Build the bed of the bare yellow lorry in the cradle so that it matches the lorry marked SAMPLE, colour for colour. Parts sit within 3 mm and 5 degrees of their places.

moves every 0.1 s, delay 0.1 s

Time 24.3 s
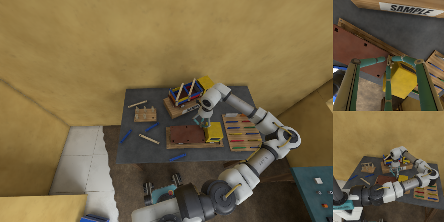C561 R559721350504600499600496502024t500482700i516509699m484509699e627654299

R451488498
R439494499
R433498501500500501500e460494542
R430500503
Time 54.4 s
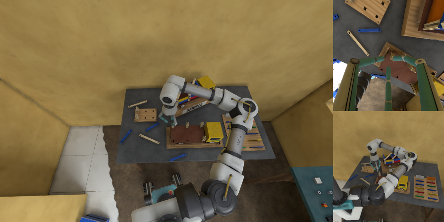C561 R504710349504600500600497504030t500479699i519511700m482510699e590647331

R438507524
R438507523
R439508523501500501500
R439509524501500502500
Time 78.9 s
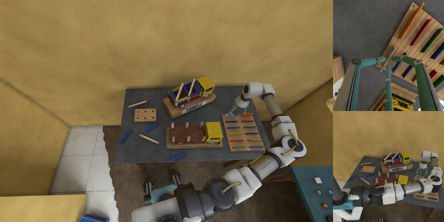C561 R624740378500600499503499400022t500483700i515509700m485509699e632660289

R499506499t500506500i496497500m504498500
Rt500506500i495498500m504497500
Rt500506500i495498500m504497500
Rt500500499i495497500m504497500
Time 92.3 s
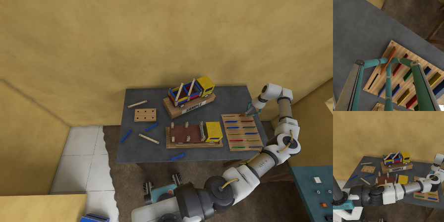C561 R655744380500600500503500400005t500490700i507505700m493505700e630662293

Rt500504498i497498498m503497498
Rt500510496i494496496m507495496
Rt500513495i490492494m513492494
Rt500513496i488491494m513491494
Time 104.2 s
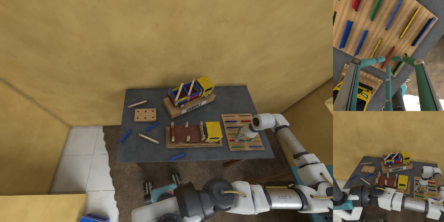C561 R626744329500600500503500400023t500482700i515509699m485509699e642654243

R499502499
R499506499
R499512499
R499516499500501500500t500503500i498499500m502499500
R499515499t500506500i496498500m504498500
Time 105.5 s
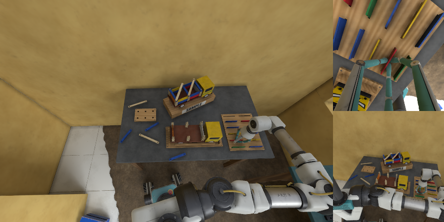C561 R626750330500600500502500400006t500490700i508505700m493505700e642654245

Rt500505498i496497498m503497498
Rt500509497i490494496m508495496
Rt500513495i486492494m512492494
R499495499t500513495i488492495m513490494
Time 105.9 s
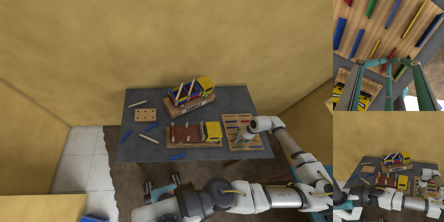C561 R626750329500600500502500400003t500491700i506504699m495504699e642654245

R499489499
R498478499m512490494e500502496
R497464499m511490494e500502494
R492451501e500501496
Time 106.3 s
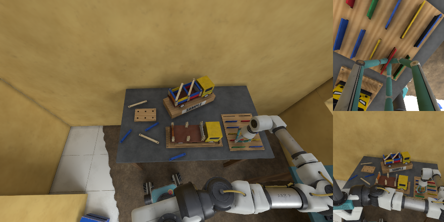C561 R626748329500600500502500400001t500492699i505504699m496504699e642654244

R486442502e500500501
R476440505e500499510
R468442507e500499518
R459449510e500502527
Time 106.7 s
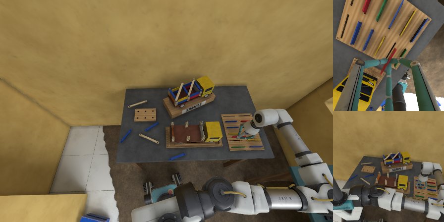C561 R622730331500600501502501400001t500492699i505504699m496504699e642654243

R452455512500500500500
R446462514
R442469514
R439475515500500500500i490491495m510489494
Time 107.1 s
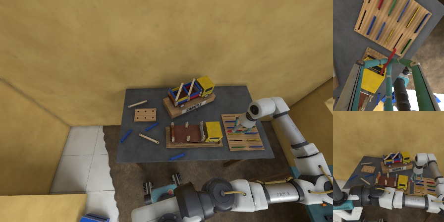C561 R607714335500600501502501400001t500492699i505504699m496504699e642654253

R438479515
R437483516501500500500
R436485515
R435488516
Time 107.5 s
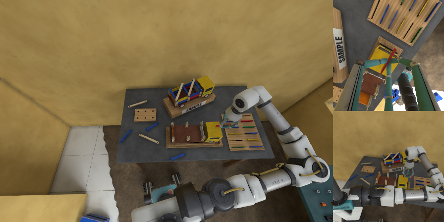C561 R586707340501600501502501400001t500492699i505504699m496504699e639655272

R435490516
R436495516501499501500e473500554
R438500515e472499549
R446508512
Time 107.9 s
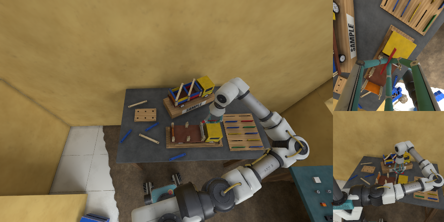C561 R565704346500600502503502400001t500492699i505504699m496504699e631655292

R458517509
R473520506
R486518502i491492496
R494512499
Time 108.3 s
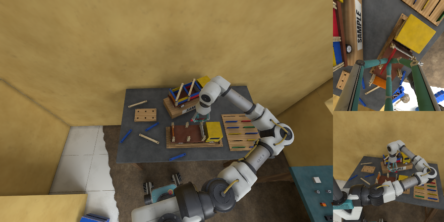C561 R550708350500600502503502400001t500492699i505504699m496504699e623656304

hold
hold
hold
R499499499
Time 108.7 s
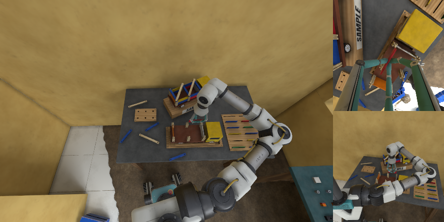C561 R548712350500600502503502400001t500492699i505504699m496504699e623657305

hold
Rt499512495i492492496m509488494
hold
R499499499
R499499500500501499500
R499500500
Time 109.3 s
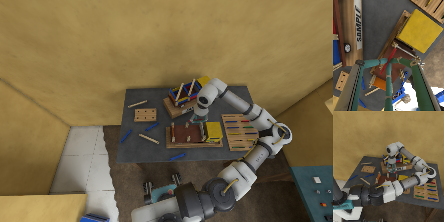C561 R548712350500600502503502400001t500491699i505503698m496503699e623657305

R499501500
R499502499
R499504498
R499505498
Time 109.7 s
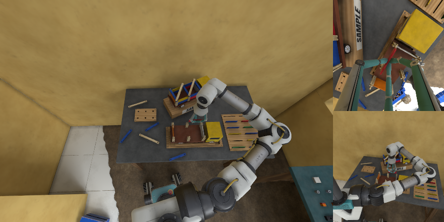C561 R548712351501600502502502400001t500491699i505503698m496503699e623657305

R499505498
R499505499
R499505499
R499505499
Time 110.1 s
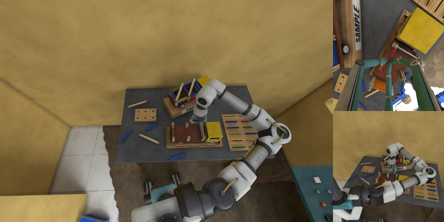C561 R548715350501600502502502400001t500491699i505503698m496503699e623658305

R500505499t499513496i493493497m509488495
R500505499
R499505499
R499505499i488493495m512493495
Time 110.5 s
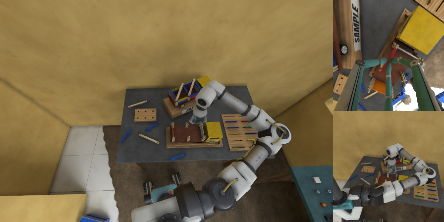C561 R548717351501600502502502400001t500491700i505503699m496503699e623658305

R499505498
R499505498
R499505498t500512496i488491495m512491494
R499505499
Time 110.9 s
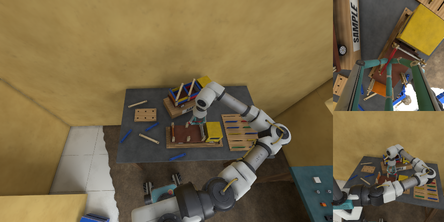C561 R548719351501600502502502400001t500492699i505504699m496504699e623659305

R499506499
hold
R499502499
hold
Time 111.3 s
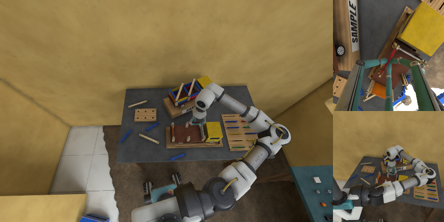C561 R548721351501600502502502400001t500492700i505504699m496504699e623660305

hold
hold
R499505498
R499512498
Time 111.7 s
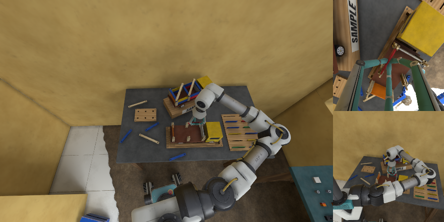C561 R548721351500600502502502400001t500492700i505504699m496504699e623660305

R500521498
R500525499t500509497i491494496m508492496
R499523499t500503499i497498499m503497499
R499517499t500499500i501500500m500501500
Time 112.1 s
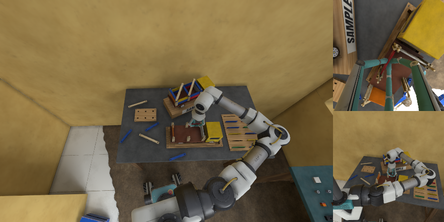C561 R548729350501600502502502400001t500492700i505504699m496504699e624661304

R499509499t500499500i501501500m499501500
Rt500499500i502501500m498501500
Rt500498500i502501500m498501500
Rt500495500i505502500m494503500
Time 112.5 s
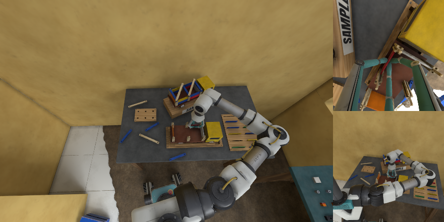C561 R548732350501600502502502400006t500489700i507506699m494506700e624663304

Rt500495500i505502500m493502500
hold
Ri502501500
hold
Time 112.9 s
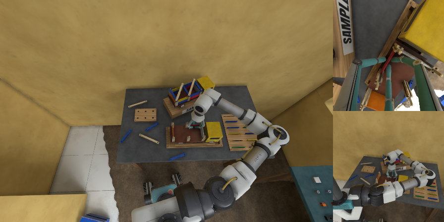C561 R548732350501600502502502400018t500484700i512508699m487508700e624663304

R499495499i501500500
R499490499
R500479499
R503465498
R511455499t500498499i502501500m498501500
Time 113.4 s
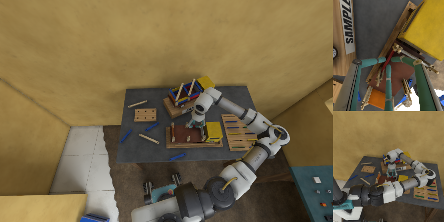C561 R548729350500600502502502400018t500484700i513508699m487508700e624662304

R523451500
R537457501t500498500i502501500m498501500
R550467501499500500500
R558479501
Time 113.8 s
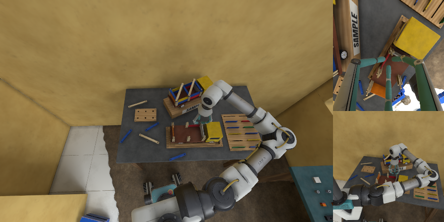C561 R557713351500600502502502400023t500482699i515509699m485509700e627658300

R563489501
R564498501
R565504502
R564509502499500499500
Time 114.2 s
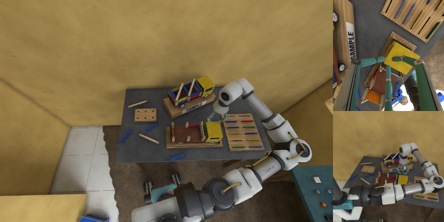C561 R578710352500600501502501400023t500482700i515509699m485509700e634656287

R563512502
R562516502
R561519501500500500500
R558525501
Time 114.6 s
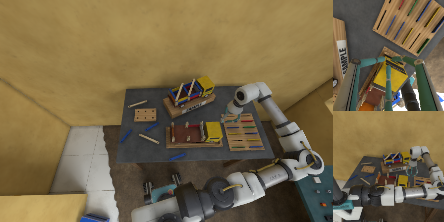C561 R600715353500600500502500400023t500482700i515509699m485509700e638655275

R555531501e506502481
R549537501
R541543501
R530545500500500499500
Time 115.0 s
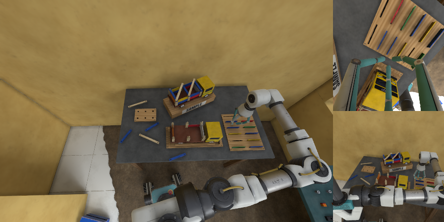C561 R618726354499600500502500400023t500482700i515509699m485509700e640655267

R518542499
R509534499
R503524499
R500514499
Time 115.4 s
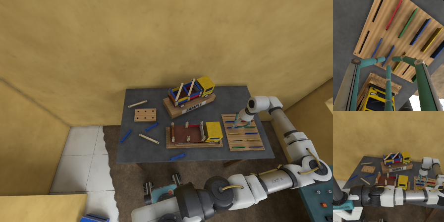C561 R625740354500600499502499400023t500482700i515509699m485509700e640655266

hold
hold
hold
hold
R499502499
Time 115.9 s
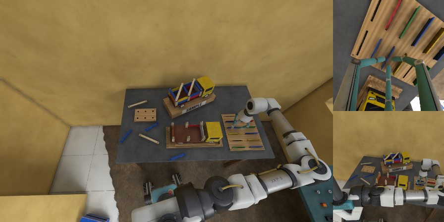C561 R625743354500600500502500400023t500482700i515509699m485509700e640655267

R499506499
R499512499
R499515499t500503500i498499500m503498500
R499514498t500505500i496498500m504497500
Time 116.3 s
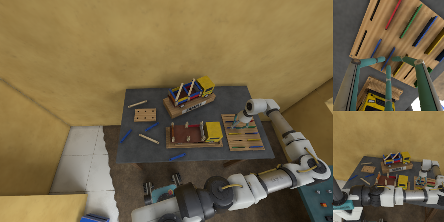C561 R625746354500600500502500400023t500482700i515509699m485509700e640655267

R499510498t500505500i496498500m504497500
R499505499t500505500i496497500m505497500
Rt500505500i496497500m505498500
Rt500505500i496497500m505498500
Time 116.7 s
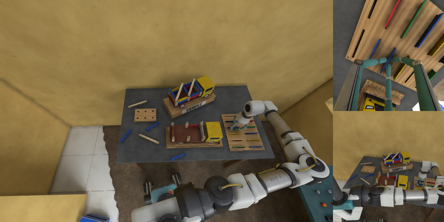C561 R625750354500600500502500400010t500489700i510506699m490505700e640656268

Rt500506500i496498500m505497500
Rt500500499i501500500m505496500
Rt500503499i498498499m502497499
Rt500508497i493495497m506495496
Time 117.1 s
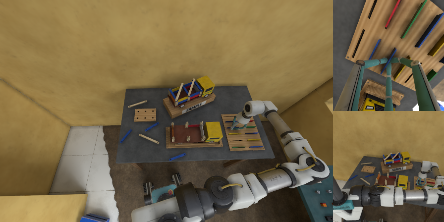C561 R625750354500600500502500400005t500490700i508505700m495504701e640656268

Rt500513496i487493495m511493494
Rt500513495i487492494m513491493
Ri489492495
R499495498m512490494
R499489498m511491495
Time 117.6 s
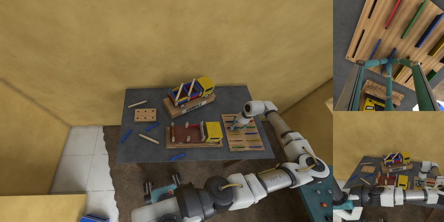C561 R625750354500600500502500400001t500492699i505504699m496504699e640656268

R497477500
R492464502
R481455506
R468452511
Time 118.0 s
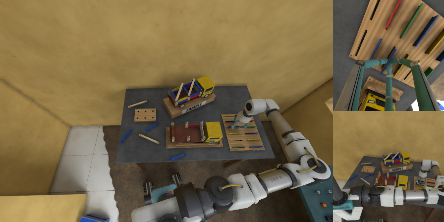C561 R624744354500600500502500400001t500492699i505505699m496504699e640655267

R456456515
R448461518i490491495m510490495
R443468519500500500500
R440473518
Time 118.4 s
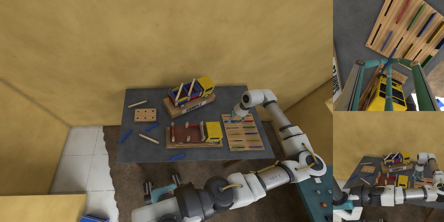C561 R612729359500600500502500400001t500492699i505504699m496504699e639656273

R437477516e486502540
R436480513
R435481509501500500500
R434483504
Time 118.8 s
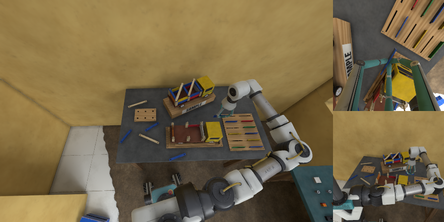C561 R591721365500600500502500400001t500492699i505504699m496504699e633657287

R434484499
R433484495
R434484490
R434484485e478497530
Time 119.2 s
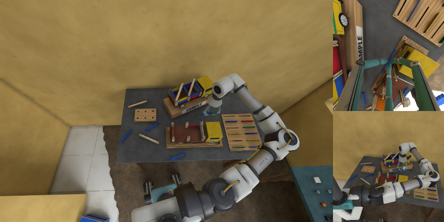C561 R569716366500600501502501400001t500492699i505504699m496504699e627658299

R436485480e479496527
R437486477501500501500
R438488474
R440489473
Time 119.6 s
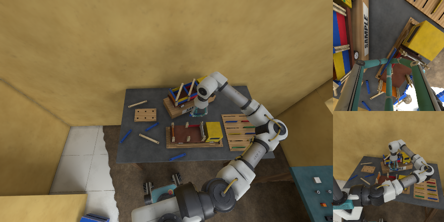C561 R547711361500600501502501400001t500492699i505504699m496504699e618656310

R445493473
R453498476
R466503482
R479507488i491491495m509489495
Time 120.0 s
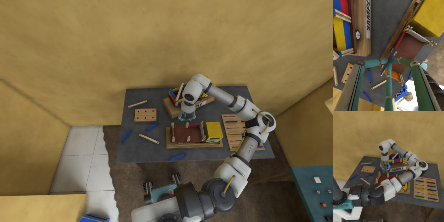C561 R528709352500600502502502400001t500492699i505504699m496504699e609656320

R490507494
hold
hold
hold
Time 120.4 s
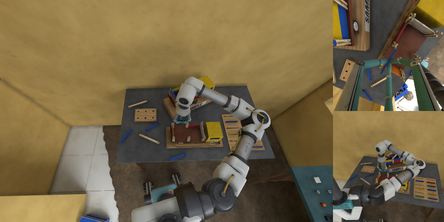C561 R523711349500600502502502400001t500492699i505504698m496504699e606657322

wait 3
R499500499t499513495i492491496
R499502499501500499500
R499504499
R499505498
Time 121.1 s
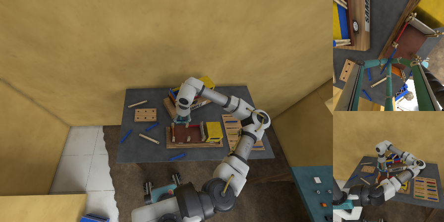C561 R523712350500600502502502400001t500492699i505504698m496504699e606657322

R499505498
R499505498
R499505499
R499505499
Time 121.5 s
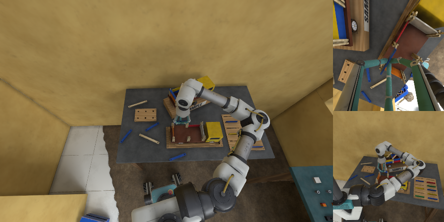C561 R523714349500600503502503400001t500492699i505504698m496504699e606658322

R500505499
R500505499
R499505499
R499505499
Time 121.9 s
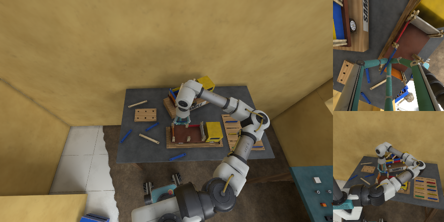C561 R523717350500600503502503400001t500492699i505504698m496504699e606659322

R499505499
R499505498
R499506498
R499506498
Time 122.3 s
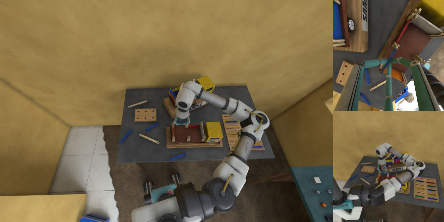C561 R523719350500600503502503400001t500492699i505504698m496504699e606660322

R499506499t499513495i493491496m508489495e504499497
R500505499
hold
hold
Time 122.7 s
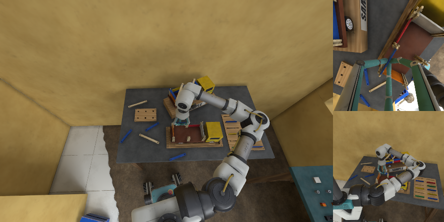C561 R523721350500600503502503400001t500492699i505504698m496504699e607660322

hold
R499499499
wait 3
R499505499
R500511499
R500520499
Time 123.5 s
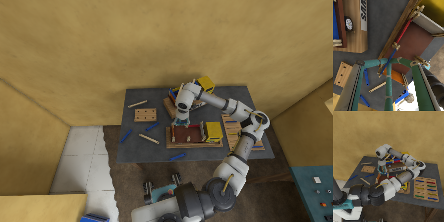C561 R523722350500600503502503400001t500492699i505504698m496504699e607660321

R500525499t499510496i495493497m506492497
R499524498t500503499i498498499m502497499
R499518498500500500500t500499500i501500500m499500500
R499509498t500499500i501501500m499501500
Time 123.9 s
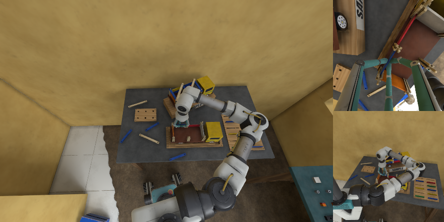C561 R523730350500600502502502400002t500491699i506504699m496504699e607663321

Rt500499500i502501500m498501500
Rt500498500i502501500m498501500
Rt500495500i505502500m493503500
hold
